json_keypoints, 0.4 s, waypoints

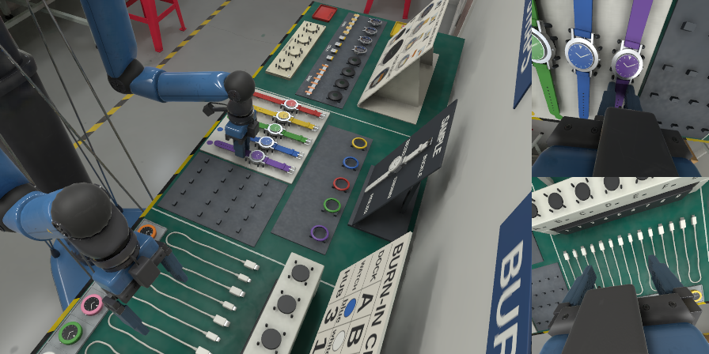R 524 -228 192, 39 0 -92, -2 -100 0, 94. L 382 275 21, 0 1 -100, 8 -100 -1, 19. Camera 796 -383 858, -29 56 -78, 88 48 2
{"right": {"points": [477.7, -227.5, 302.5, 525.2, -171.0, 192.1, 523.3, -285.0, 191.8]}, "left": {"points": [381.1, 274.3, 140.6, 383.2, 255.7, 20.4, 380.1, 295.1, 20.7]}}

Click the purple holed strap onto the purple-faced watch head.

{"right": {"points": [480.9, -226.7, 301.7, 528.1, -170.3, 191.0, 526.1, -284.3, 190.9]}, "left": {"points": [382.3, 275.0, 142.5, 382.9, 264.8, 22.5, 381.3, 284.8, 22.5]}}
